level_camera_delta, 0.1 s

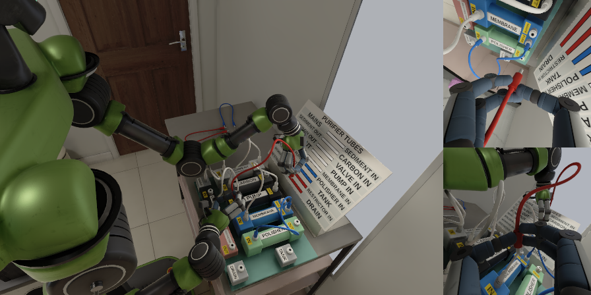R 50 665 476, 57 -10 82, 65 -55 -52, 4, tips 0 -9 125, 12 11 131, -12 12 132. L 253 659 550, 7 83 -55, 83 26 50, 0, tips 0 6 126, 12 -15 132, -12 2 126. Base. Camera 1757, 1 70 72, 100 -1 0

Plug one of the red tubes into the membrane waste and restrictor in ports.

R463558476517504523496t500512493i500486491m500484490 L492558492485523515500t500481483i500524485m500509493 B500500500
